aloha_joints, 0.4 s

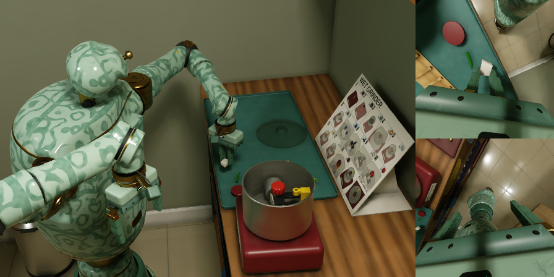R joints 161 55 -122 132 162 -104 116, 311 -228 327, 1 0 -100, -29 -96 0, 110. L joints 92 87 -103 135 104 -92 -31, 312 358 71, -1 -1 -100, -95 30 0, 21. Torso joints 322. Base. Camera 767 -914 1091, -31 76 -57, 94 34 -6
[1.611, 1.525, -1.803, 2.355, 1.821, -1.606, -0.543, 0.19, 2.816, 0.959, -2.128, 2.305, 2.833, -1.824, 2.018, 1.00, 0.322, 0.000, 0.000, 0.000]

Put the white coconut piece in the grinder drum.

[1.895, 1.238, -1.779, 2.303, 2.183, -1.826, -0.448, 0.16, 2.822, 0.959, -2.128, 2.303, 2.840, -1.828, 2.019, 1.00, 0.320, 0.000, 0.000, 0.000]
